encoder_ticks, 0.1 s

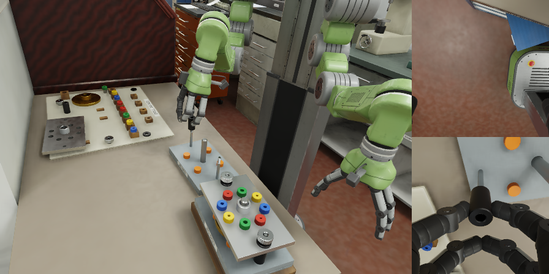R joints -34 -7 62 71 97 159 69, 474 11 121, 23 -9 -97, 35 94 0, 16, tips 19 -15 146, 18 16 146, -18 6 143, -18 -5 142. L joints 44 -23 79 58 117 152 163, 358 467 72, 0 0 -100, 0 -100 0, 126, tips 18 74 147, 18 -74 147, -18 -74 147, -18 74 147. Torso joints 745. Base. Camera 914 590 520, -57 -63 -53, -77 64 7
1656,1964,2756,2851,3154,3856,2829,16,19,-15,146,18,16,146,-18,6,143,-18,-5,142,2551,1782,2951,2711,3376,3774,3897,126,18,74,147,18,-74,147,-18,-74,147,-18,74,147,745,0,0,2048

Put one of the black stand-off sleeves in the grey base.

1655,1960,2748,2853,3183,3825,2860,1,19,2,138,18,-8,135,-18,-7,136,-18,8,135,2551,1781,2950,2712,3377,3773,3898,126,18,74,147,18,-74,147,-18,-74,147,-18,74,147,746,0,0,2048
